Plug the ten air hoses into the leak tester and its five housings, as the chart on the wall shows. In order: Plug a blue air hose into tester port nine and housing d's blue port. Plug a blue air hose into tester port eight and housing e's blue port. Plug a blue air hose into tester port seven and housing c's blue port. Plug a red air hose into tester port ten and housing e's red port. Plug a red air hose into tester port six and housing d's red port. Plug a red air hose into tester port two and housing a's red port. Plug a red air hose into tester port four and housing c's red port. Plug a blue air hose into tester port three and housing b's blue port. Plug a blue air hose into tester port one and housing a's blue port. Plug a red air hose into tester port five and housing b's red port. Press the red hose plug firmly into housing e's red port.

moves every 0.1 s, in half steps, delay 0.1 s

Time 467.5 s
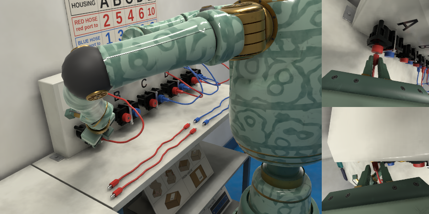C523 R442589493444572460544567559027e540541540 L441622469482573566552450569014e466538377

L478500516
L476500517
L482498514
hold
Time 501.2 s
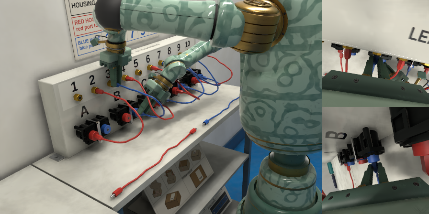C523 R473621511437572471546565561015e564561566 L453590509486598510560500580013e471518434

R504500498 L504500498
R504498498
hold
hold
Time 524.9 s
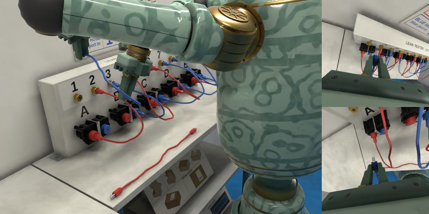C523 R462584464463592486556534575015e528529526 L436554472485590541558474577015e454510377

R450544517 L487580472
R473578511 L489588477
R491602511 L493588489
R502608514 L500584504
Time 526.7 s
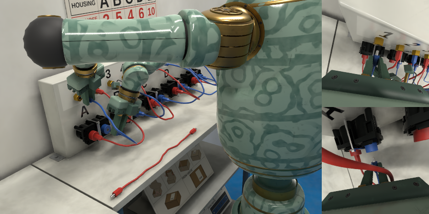C523 R454622475463592486556534576015e531552524 L435592476484590541558474578015e450525383

R491500509 L487500507
R489500509 L487500509
R489498509 L487500509
R487498511 L487500511
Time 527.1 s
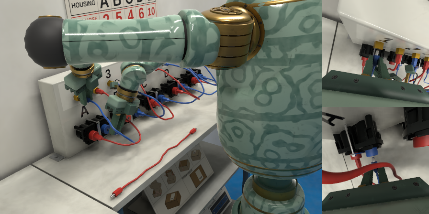C523 R452622477463592486556534575015e530552523 L432592477484590541558474578015e450526385

R485498512 L487498511
L489500511
hold
hold
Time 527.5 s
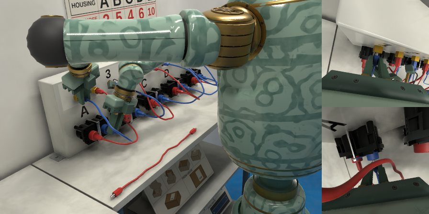C523 R450622478463592486556534575015e530552522 L431592478485590541557474578015e450526387

R489498509 L489500509
R485498512 L485500512
R480498516 L480500516
R476500519 L476500517
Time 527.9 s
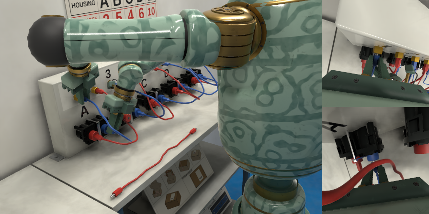C523 R450622478464592485556534575015e530552521 L430592479485590540557474578015e450526388

L478500518
hold
R491498509 L489500509
R496498504 L495500506
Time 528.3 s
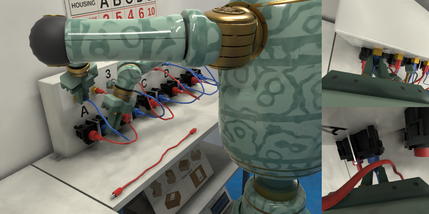C523 R449622479463592486556534575015e530553521 L430592479486590540557475578015e449526388

R502498500 L500500500
R506498499 L504500498
R506498497 L504500498
hold
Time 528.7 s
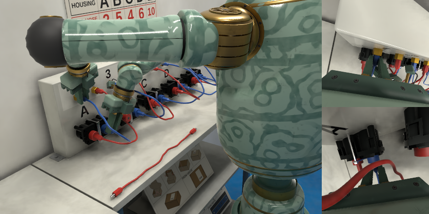C523 R449622479462591486556535576015e530552523 L430592479484590541558474578015e449526387

hold
R506498499498500498512 L504498498500500500512
hold
R504498498
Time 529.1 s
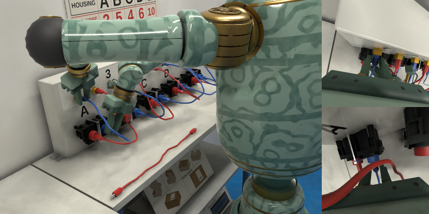C523 R450622479462591486556535575027e530552523 L430592479484590541557474578027e450526387

hold
hold
R502498500
R504490500 L502492496
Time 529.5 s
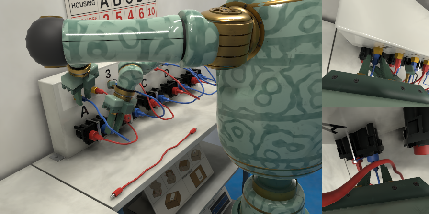C523 R450622479462592486556535575027e530552523 L430592479484590541557474578027e450526386

R508482503 L505484492
R511468505e506486521 L505474489
R519448508e508474533 L506466485
R525426511e509458541 L506458485
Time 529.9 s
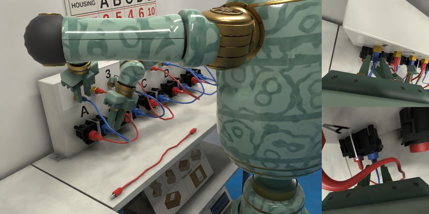C523 R452616479462592486556535575027e531549527 L431587477484590541558474578027e450524384

R527408511 L504454484
R523398509502502498500 L498444484500496500500
R517390506502508498500 L490430483500492502500
R512390503504516498500 L486418480498484502500
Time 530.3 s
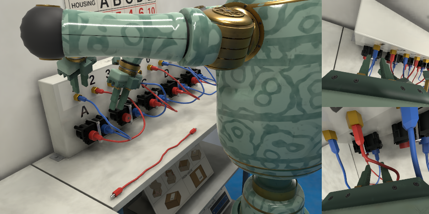C523 R457596482462592488558534574027e533536534 L430575473483589541555474579027e451519379

R508394505506524499500 L484412478496476504500
R511406505508532497500 L487418474496470504500
R521426506510536497500 L495440469495466506500
R537454508510538497500 L506476460495462506500e511470487
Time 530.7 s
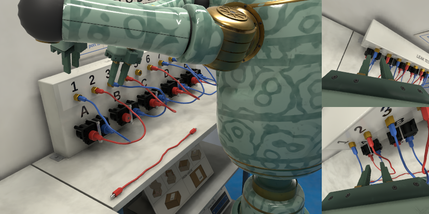C523 R459577483462592501573529562027e532521532 L428559468473590534539478589027e454511378

R555484512510538497500e508470503 L519516452495460506500e508490481
R571510516510538497500 L530546447495462506500e504508482
R581524517511538495500 L536566446493462505500e500516484
R585530517509538495500 L538572444494462503500e499514490
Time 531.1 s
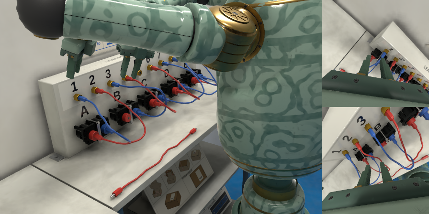C523 R473577486466592518588524542027e534516534 L433567457461589522513482598027e455511373

R589534518509538493500 L543576440494462503500
R589534518509538493500 L543576440494462503500
R589534516509538491500 L543576440494462501500
R591534516509538491500 L545576441492462501500
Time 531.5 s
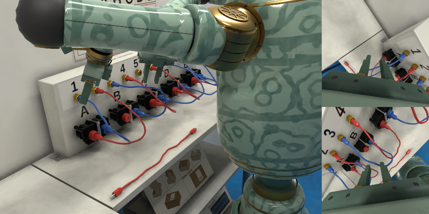C523 R491584490477592532597519517027e535515535 L442583445455589506486486598027e454515373

R591534514509538491500 L545574441492462501500
R591534514507540491500 L545576441492462501500
R593536514507540489500 L545576439492462499500
R591536514505538489500e501536510 L545576441492462499500
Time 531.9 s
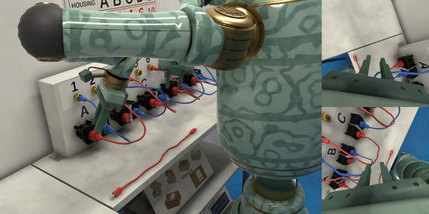C523 R510591493493591542599513490027e535518536 L451599432455589489460491591027e452522376

R587536514505538489500e502546514 L545574443492462499500
R577546515505538489500e503550512 L542570448492462499500
R559558515505538489500e503556510 L535560460494460499500
R533572514503538488500 L523552470494462497500
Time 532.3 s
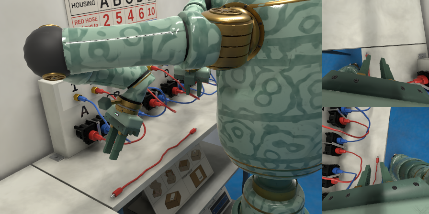C523 R525600496511589545593507464027e536528538 L459614421461588472435495576027e450531381

R508586515501536488500 L514544481492464497500
R490596519501530490500 L507540491494470497500
R482598520501522494500 L504542498496478498500
R480586518500514496500 L504542498498486498500
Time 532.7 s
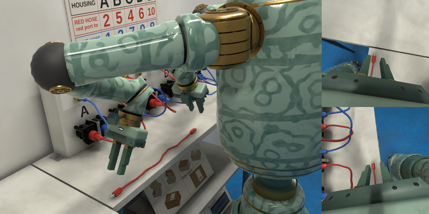C523 R524619500527587542583501444027e536543538 L461623419470587460420500560027e450539385

R480566516 L502538500500492500500
R483542510 L500528500
R491522505500500502500 L500516500
R496508502 L502508500
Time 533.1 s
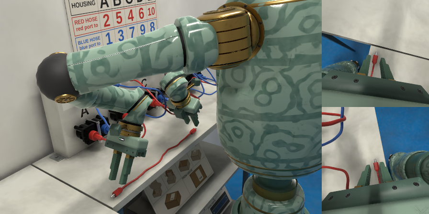C523 R521630502529586541581500442027e537549536 L461630419471586459418500557027e450543387

hold
hold
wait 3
R502502500 L500500500
R502506502 L498504500
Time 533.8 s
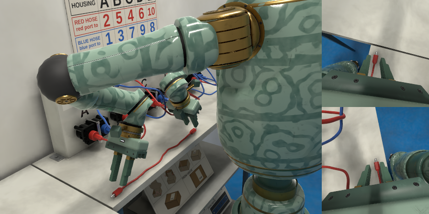C523 R521630502529587541581500442027e537549536 L461630419471587459418500558027e450543387

R504516502e506518501 L496516500
R504526500 L496528500500502500500
R504532500 L498534500
R502532500 L498532500
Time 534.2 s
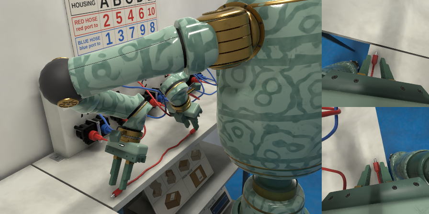C523 R522635503529587541581500442027e538553535 L461635419471586459419500558027e451546388

R502522500 L500522498
R502510498 L500510500
L502504500
hold
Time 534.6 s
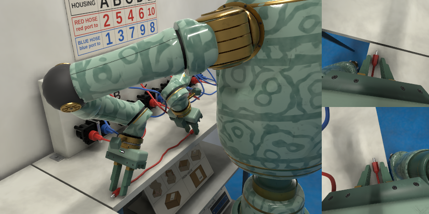C523 R522638503529587541581500442027e538555535 L460638419471586459419500558027e451548388

R500502500500500500473 L502500500500500498473
hold
L500500500500500500500
L500500500
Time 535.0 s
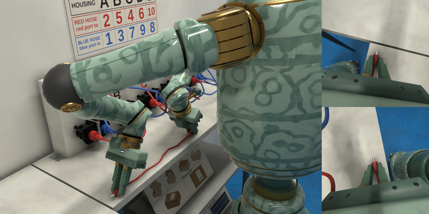C523 R522638502529587541581500442015e538555535 L461638419471587459419500558015e451548388

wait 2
R500500502
R500498502 L500496500
R502488500 L502488498
R504476498500498500500 L504476496500502500500
R509458495500494500500 L507458495500508500500
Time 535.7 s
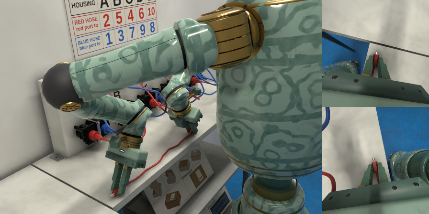C523 R522636503529587541581500442015e538554535 L461637419471587459419500559015e451547388

R511442493500486500500 L507442495500514500500
R507426493500476500500 L504426496500524500500
R503414494500470498500 L504416498498532500500
R496410502500466498500e493426507 L505416509498536502500
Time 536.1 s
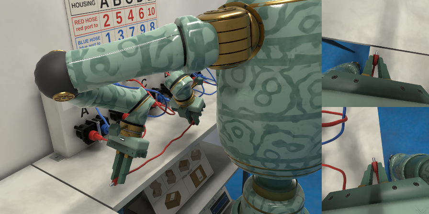C523 R523623502523587544588501453015e536542537 L462624418466587465428500569015e450536384

R487412511502462498500e499426510 L506420523498538502500
R475418523502460500500e505422511 L509430545498540500500
R464422530500460500500 L515440564498540500500
R456426537500462500500 L519450579500540500500
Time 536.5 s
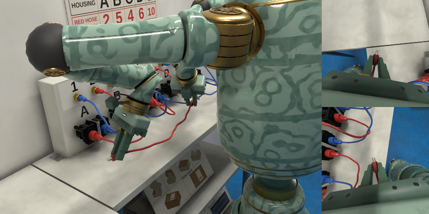C523 R520606505510587549598500479015e537525540 L463608425457587475450500586015e449525389

R451430541502462500500 L523456585500540500500
R449430543502460500500 L524458587500540500500
R449430543500460500500 L526458589500540500500
R449430543500460500500 L526458589502540500500
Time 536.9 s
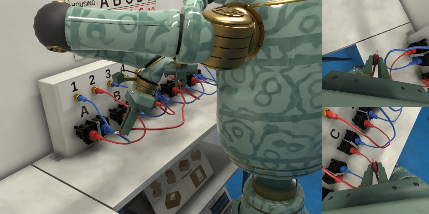C523 R509591513496587550600500508015e543511544 L468599442451587488477501597015e450518404

R451430543502462500500 L526458589502540500500e512476554
R449428541502460502500 L526456589502542500500
R451430541500460500500 L526458587500542500500
R451428541500460500500 L526456589500540500500
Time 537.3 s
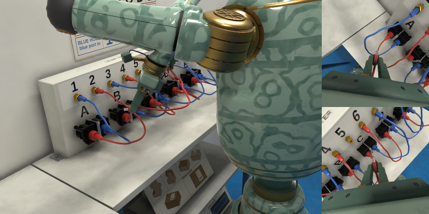C523 R500579521484587548595500532015e550504547 L473591459450586501502500600015e453514413

R453432541502462502500 L526460587500540498500
R453436539502462502500 L527462585502540498500
R454446535500460500500 L525468579502540500500
R463476526500462500500 L521484565502538500500
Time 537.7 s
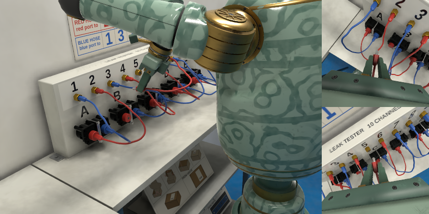C523 R488563530470586540579500561015e561497552 L479582480453587517535500594015e458508423

R474510519502464500500 L517506548502538500500
R485552510502472502500 L509534529502530500500
R492582503500480502500e500526516 L503554512500522500500e489544505
R498596500500488500500e488558519 L499570506500514500500
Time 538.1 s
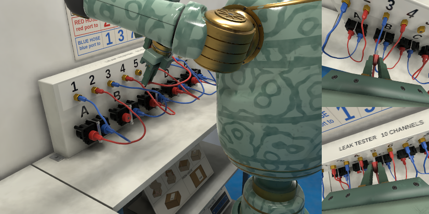C523 R483568533461586532563500578015e562503556 L481585489458587528556500583015e457513425

R500590498500494500500 L493574505
R502576498 L483586512
R500546500 L474588519
R498526500 L465592526
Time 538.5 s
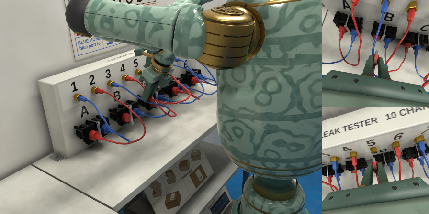C523 R483585534460586530560500580015e559513558 L479602491459587529560501580015e456524428

R496514504 L461590528
R493512505 L463576526
R491512507 L472556519
R493508505 L483530512
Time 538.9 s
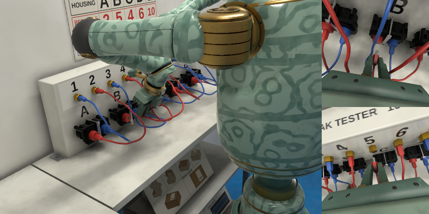C523 R482589534460586530560500580015e558516558 L471619497459586529560501580015e457536430

R496504502 L491512505
R500502500
hold
L500500500
